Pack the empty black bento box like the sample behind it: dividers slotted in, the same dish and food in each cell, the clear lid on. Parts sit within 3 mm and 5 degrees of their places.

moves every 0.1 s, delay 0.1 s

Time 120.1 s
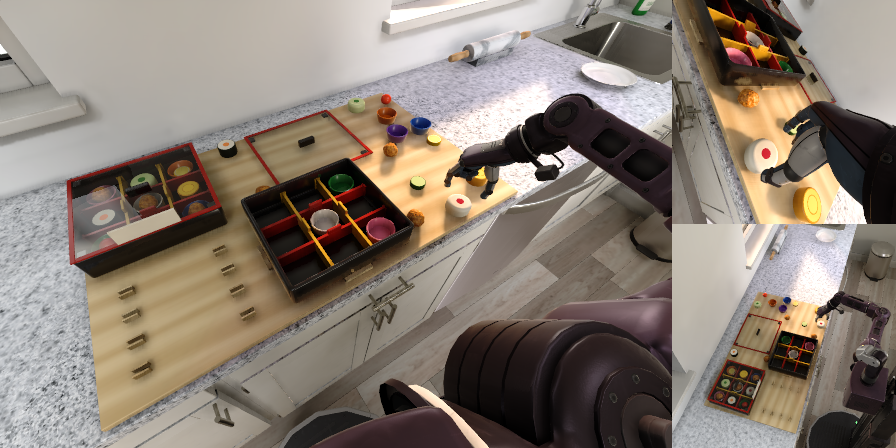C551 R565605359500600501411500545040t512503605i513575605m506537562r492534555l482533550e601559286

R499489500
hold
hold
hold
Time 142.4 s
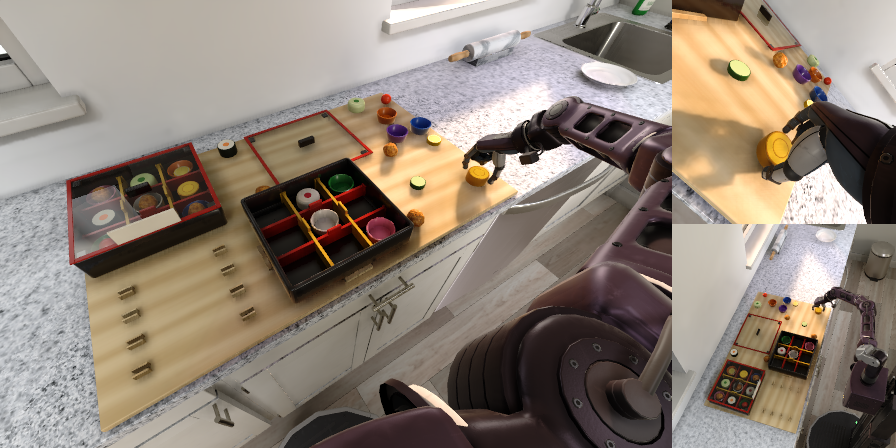C552 R582617382500600500436501577036t513506605i513573606m505536563r492534556l482532550e592552303

R499474499
R499472499
R499474499
R498478499
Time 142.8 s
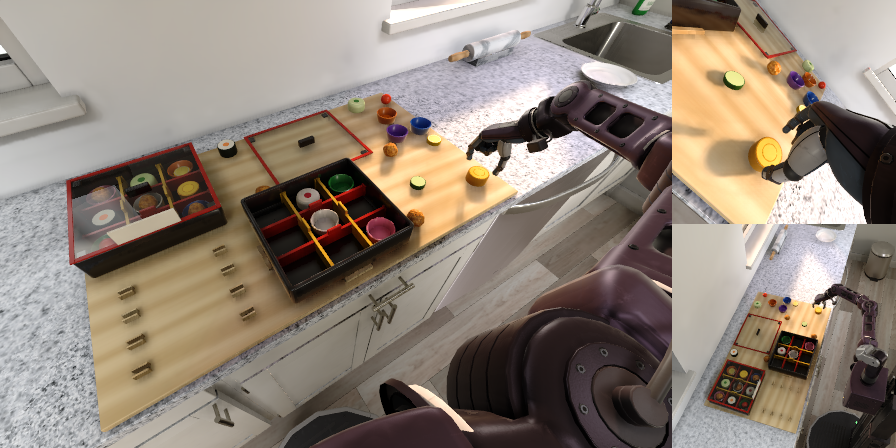C552 R582609382500600500436500577036t513506605i513573606m505536563r492534556l482532550e593552301

R498484499
R499489499
hold
hold
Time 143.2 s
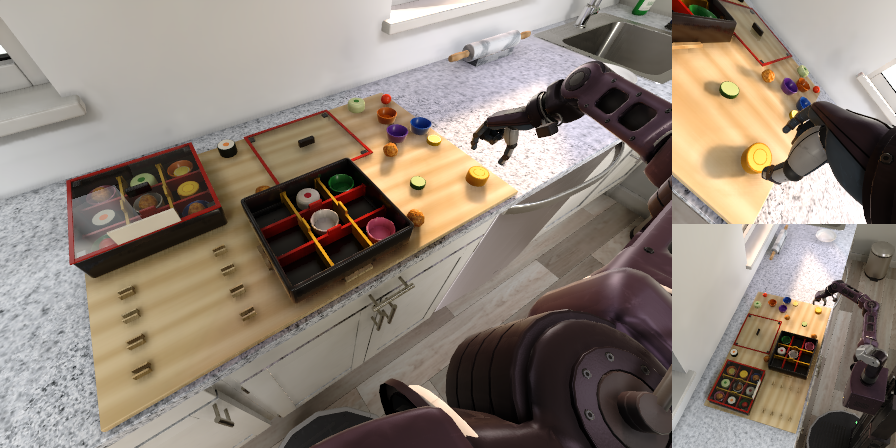C552 R582602382500600500436500577036t513506605i513573606m505536563r492534556l482532550e594551301

R499499499
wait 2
R499508499
R499517499
R499526499
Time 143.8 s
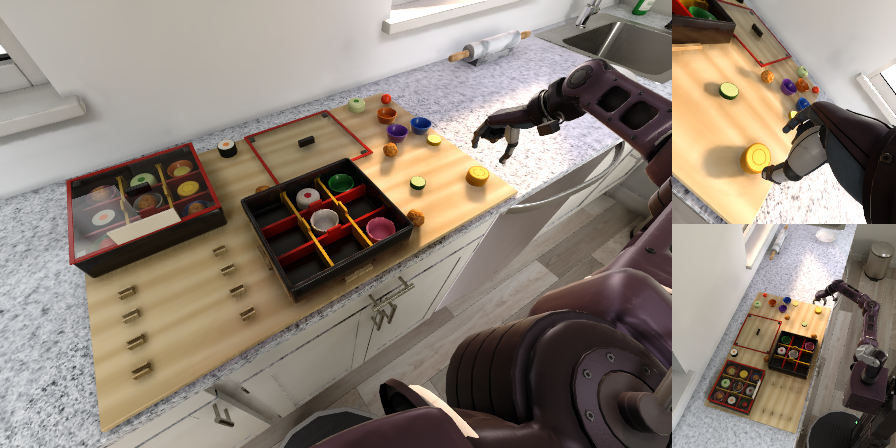C552 R582602382500600500436500577036t513506605i513573606m505536563r492534556l482532550e594551301

R499528500501500501500
R499526500
R499520499
R499513499
